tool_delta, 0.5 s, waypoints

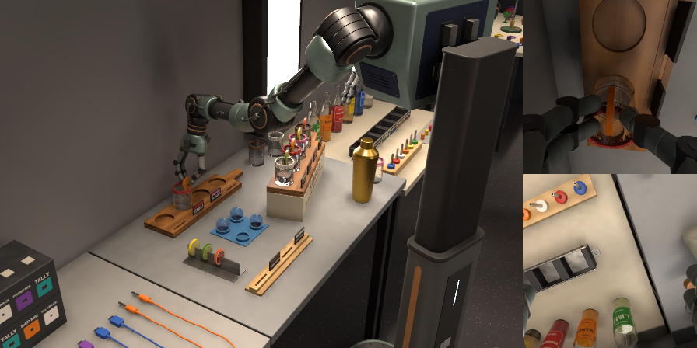R 358 727 1911, 0 100 0, -79 0 -61, 126, tips 0 -75 146, 12 74 147, -12 74 147. L -228 864 1545, -20 96 -19, 84 7 -53, 16, tips 0 17 146, 12 -16 147, -12 -16 147. Base. Camera 970, 0 48 88, 100 0 0

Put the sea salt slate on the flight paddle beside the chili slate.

R500500500500500500500 L491510473500502500502t500501500i500499500m500499500 B500500500
